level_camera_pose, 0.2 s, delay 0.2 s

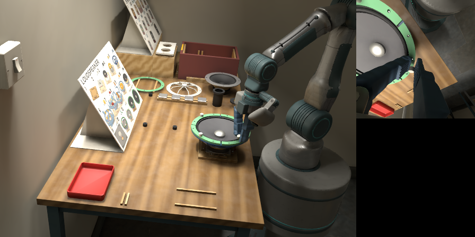R 268 645 1059, -7 100 -4, 49 0 -87, 12. Base. Camera 762, 4 49 87, 100 -8 0
R567661515493600496549500413012 B500500500

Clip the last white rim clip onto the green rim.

R567664515493600496549500413009
